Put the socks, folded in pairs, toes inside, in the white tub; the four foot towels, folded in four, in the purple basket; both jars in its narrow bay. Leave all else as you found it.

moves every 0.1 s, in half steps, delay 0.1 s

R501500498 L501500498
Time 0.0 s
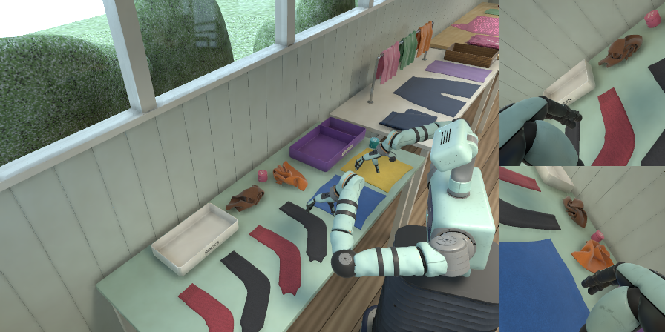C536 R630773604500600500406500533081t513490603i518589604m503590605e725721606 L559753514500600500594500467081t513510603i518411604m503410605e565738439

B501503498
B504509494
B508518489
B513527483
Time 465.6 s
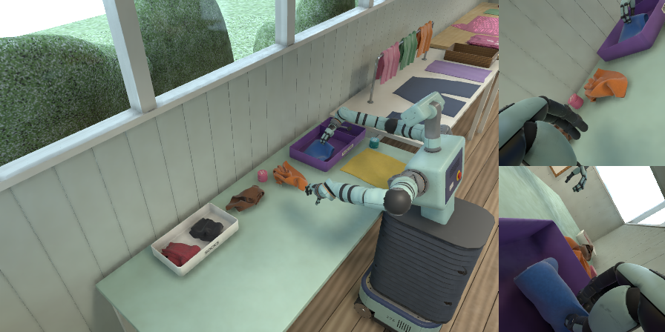C536 R597798706461591486439463429007t514532603i517551605m503551605e690768695 L559778563492598519541520411048t512491605i518430605m503430605e615714482

R520512522503500497500
R520510520505500497500
R520510522505500497500
R520510522505500495500
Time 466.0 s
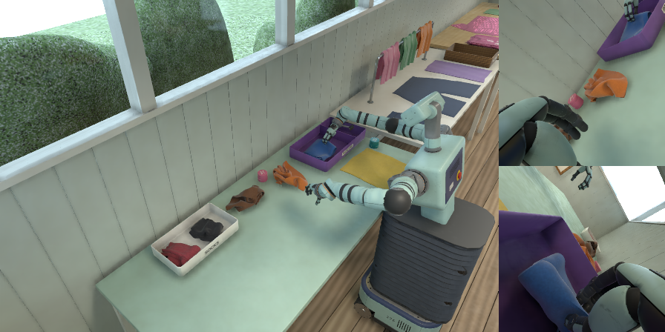C536 R602800711463592489439467428007t514532603i517551605m503551605e691768696 L559778563492598519541520411048t512491605i518430605m503430605e615714482

R520510520505500495500
R519510518505500497500
R513506511
hold
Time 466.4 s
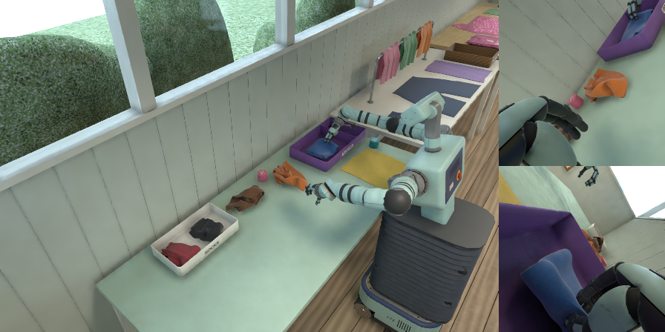C536 R606803716466594493438472427007t514532603i517551605m503551605e692768697 L559778563492598519541520411048t512491605i518430605m503430605e615714482

hold
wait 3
R501498498
hold
hold
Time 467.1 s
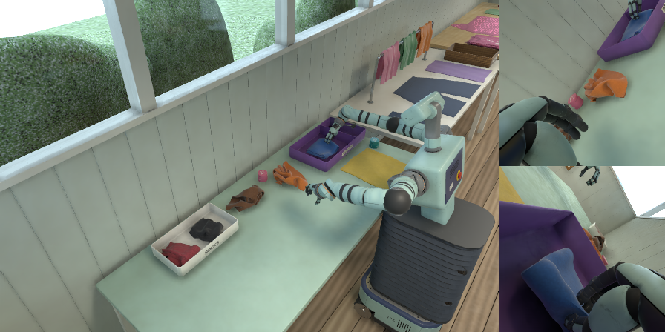C536 R607803716466594493438472427007t514532603i517551605m503551605e693768697 L559778563492598519541520411048t512491605i518430605m503430605e615714482

hold
R499482496
R494466493
R492462492498500499500
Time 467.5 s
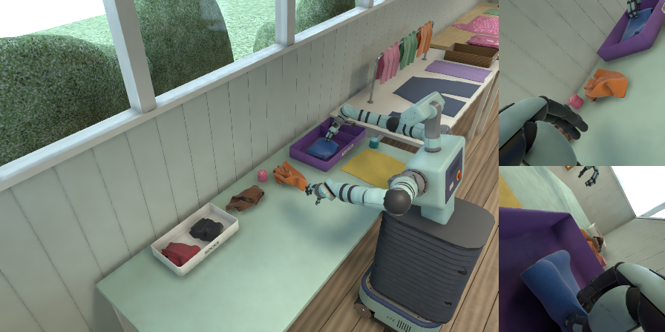C536 R606801716466594493438472427007t514532603i517551605m503551605e693767697 L559778563492598519541520411048t512491605i518430605m503430605e615714482

R491462490
R489464490
R488464493498498501500
R485468491496498501500
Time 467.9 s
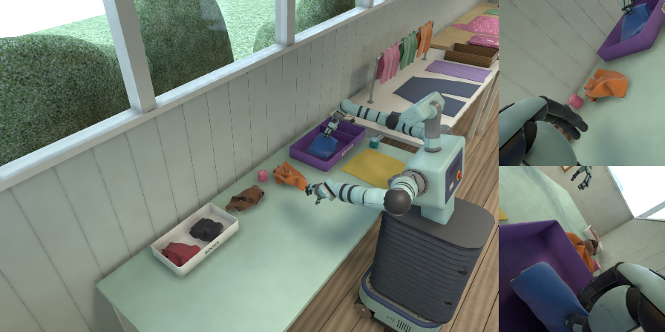C536 R603792714467594492438472427007t514532603i517551605m503551605e691763697 L559778563492598519541520411048t512491605i518430605m503430605e615714482

R483470490496500501500
R483472490
R483472490498500501500
R481474491496502501500
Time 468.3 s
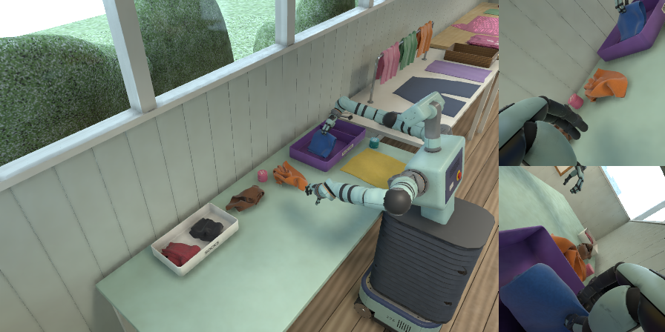C536 R599785712467594489438470428007t514532603i517551605m503551605e686759695 L559778563492598519541520411048t512491605i518430605m503430605e615714482

R479476491496504501500
R477476492496506501500
R475478490494510502500
R472480489494514502500
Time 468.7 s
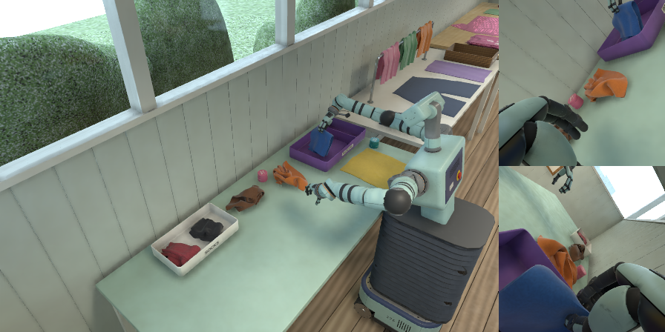C536 R594780710466593487436467431007t514532603i517551605m503551605e680755693 L559778563492598519541520411048t512491605i518430605m503430605e615713482

R468480490494516502500
R466480490495520503500
R464482491493522504500
R464484491493522504500
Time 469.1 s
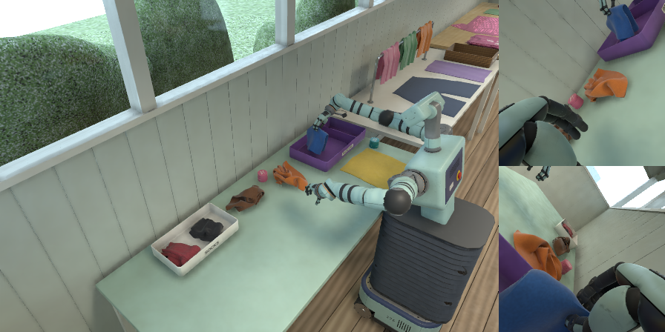C536 R586776708463592487427463442007t513532603i517551605m503551605e678753691 L559778563492598519541520411048t512491605i518430605m503430605e615713482

R464486491493520504500
R480492493497512503500
R495496497
R502498499501502502500
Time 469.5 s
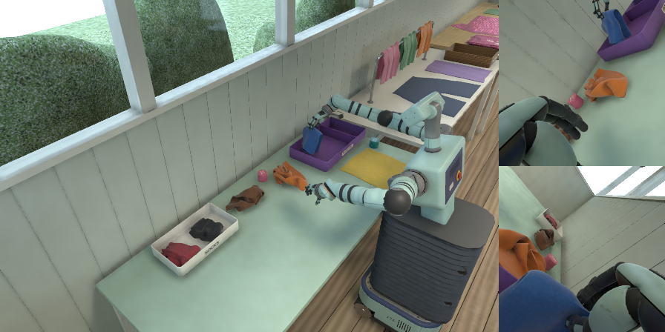C536 R579773707461591488422460452007t512532603i517551605m503551605e676753689 L559778563492598519541520411048t512491605i518430605m503430605e615713482

hold
hold
hold
hold
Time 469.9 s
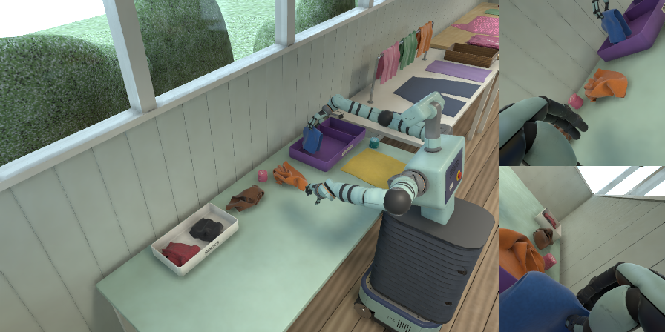C536 R579773707460591488422459453007t512532603i517551605m503551605e676753690 L559778563492598519541520411048t512491605i518430605m503430605e615714482

hold
hold
hold
hold
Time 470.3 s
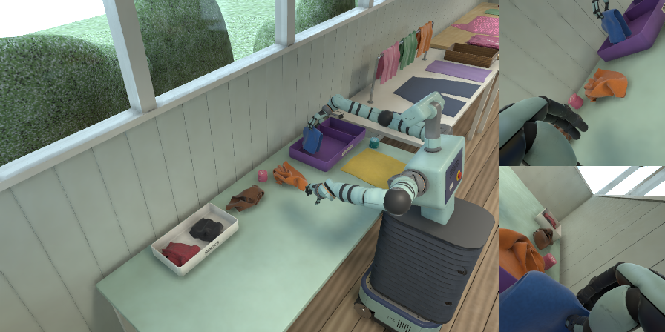C536 R579773707460591488422459453007t512532603i517551605m503551605e676753690 L559778563492598519541520411048t512491605i518430605m503430605e615714482

hold
hold
hold
hold
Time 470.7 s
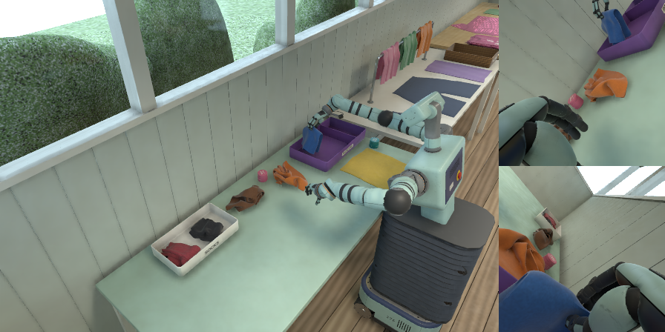C536 R579773707460591488422459453007t512532603i517551605m503551605e676753690 L559778563492598519541520411048t512491605i518430605m503430605e615714482

hold
hold
hold
hold
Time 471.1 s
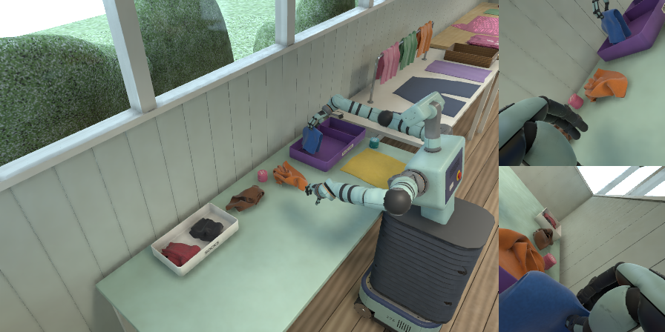C536 R579773707460591488422459453007t512532603i517551605m503551605e676753690 L559778563492598519541520411048t512491605i518430605m503430605e615714482

hold
hold
hold
hold
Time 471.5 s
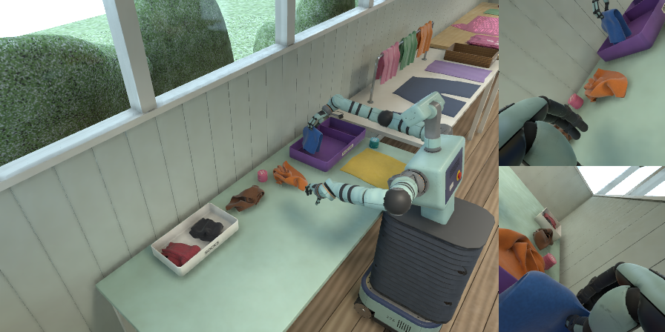C536 R579773707460591488422459453007t512532603i517551605m503551605e676753690 L559778563492598519541520411048t512491605i518430605m503430605e615714482

hold
hold
hold
hold
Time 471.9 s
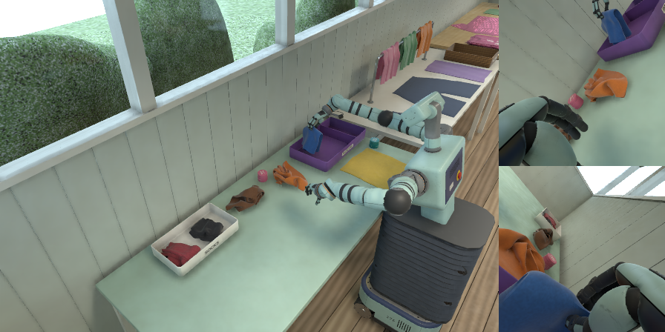C536 R579773707460591488422459453007t512532603i517551605m503551605e676753690 L559778563492598519541520411048t512491605i518430605m503430605e615714482

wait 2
R501510496499500502500e500500500
R498520492497500505500e502510499
R498520494497500505500e499514498
R499520496497500503500e499514498
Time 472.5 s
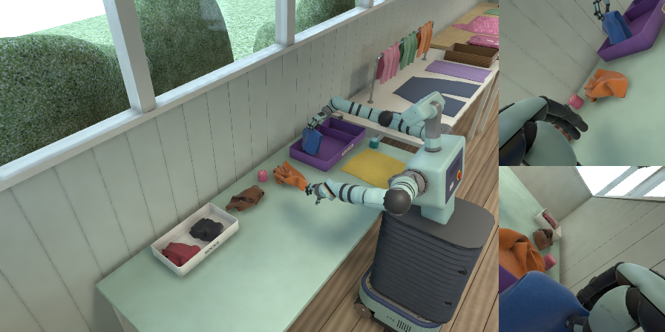C536 R579775706458590487423458453007t512532603i517551605m503551605e677754690 L559778563492598519541520411048t512491605i518430605m503430605e615713482

R503516495
R509512496501498502500
R515508494501496502500
R518508491500496500500
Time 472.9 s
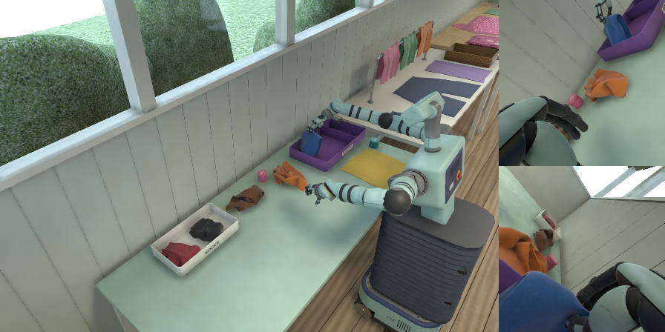C536 R579779705457589486423456453007t512532603i517551605m503551605e678757691 L559778563492598519541520411048t512491605i518430605m503430605e615713482

R522508490500496500500
R524510490498494501500
R525506491498494501500
R525506491500494500500
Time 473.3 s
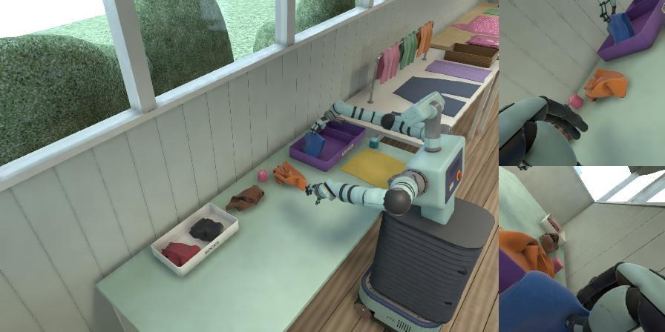C536 R583781703458589485425456450007t513532603i517551605m503551605e683760693 L559778563492598519541520411048t512491605i518430605m503430605e615713482

R525506491500492500500
R525506491500492500500
R525506493500492500500
R526506495498490501500
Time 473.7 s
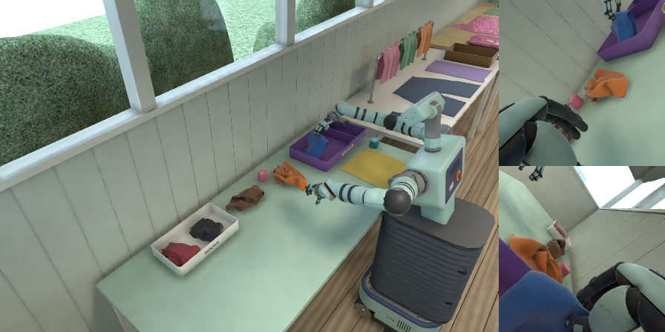C536 R588782701458589483428456446007t513532603i517551605m503551605e688763696 L559778563492598519541520411048t512491605i518430605m503430605e615713482

R526504495498490501500
R526506495500490500500
R524506498500490500500
R523504502500490500500
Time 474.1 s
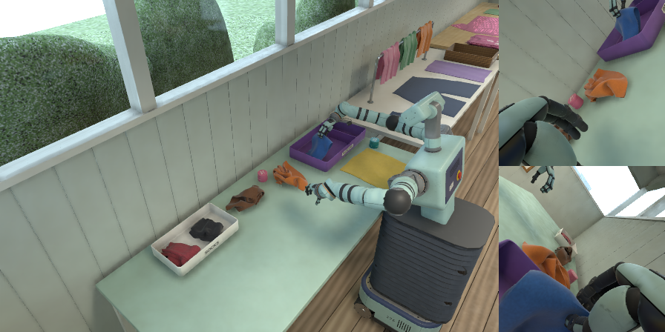C536 R594784700460589480432456441007t513532603i517551605m503551605e691765697 L559778563492598519541520411048t512491605i518430605m503430605e615713482

R520504505500490500500
R518506506498492499500
R519506508498492499500
R521504511499492498500
